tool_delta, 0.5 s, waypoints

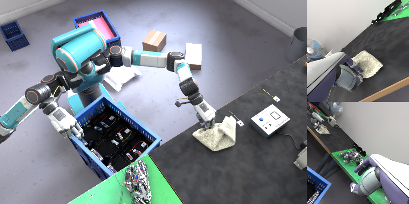R -349 900 503, 19 97 -18, 73 -26 -64, 30, tips 15 25 122, 23 70 123, 7 70 123, -9 31 79, -18 32 71. L 215 1052 609, 16 97 -19, -61 25 75, 0, tips 17 -43 119, 24 -59 122, 6 -57 121, -8 -28 65, -17 -31 56. Camera 1819, -3 81 59, 100 4 0

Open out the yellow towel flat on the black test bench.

R501500501500501500499t500499499i500499500m500500500r500500499l501501500 L501498496500500500501t500487495i498511497m500508497r500500498l500500501
